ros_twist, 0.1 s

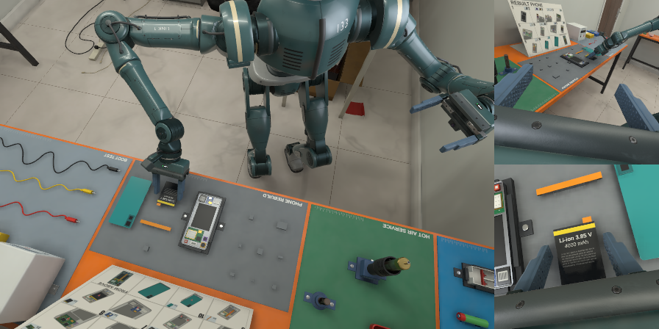R 379 -496 24, 56 -27 -78, -44 -90 0, 68. L 424 201 260, 13 -98 -12, -99 -13 -3, 110. Base. Camera 701 -282 797, -44 5 -90, 17 98 -2

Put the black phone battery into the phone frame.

right_twist: {linear: {x: 0.000, y: 0.000, z: 0.000}, angular: {x: 0.00, y: 0.00, z: 0.00}}
right_gripper: {position: 0.055}
left_twist: {linear: {x: 0.000, y: 0.000, z: 0.000}, angular: {x: 0.00, y: 0.00, z: 0.00}}
left_gripper: {position: 0.110}
cmd_vel: {linear: {x: 0.000, y: 0.000}, angular: {z: 0.00}}
